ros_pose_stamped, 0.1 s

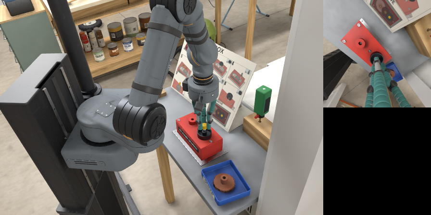R 333 198 991, 0 -1 -100, 79 62 0, 19. Base. Camera 392 -555 1722, -21 74 -64, 98 17 -11
pose: {position: {x: 0.3330, y: 0.1980, z: 0.9913}, orientation: {x: 0.438, y: 0.899, z: -0.002, w: 0.002}}
gripper: {position: 0.0186}
base: {forward: 0.0000, left: 0.0000, turn_left: 0.000}

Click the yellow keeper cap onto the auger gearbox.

pose: {position: {x: 0.3330, y: 0.1980, z: 0.9863}, orientation: {x: 0.438, y: 0.899, z: -0.002, w: 0.002}}
gripper: {position: 0.0000}
base: {forward: -0.0001, left: 0.0001, turn_left: 0.000}
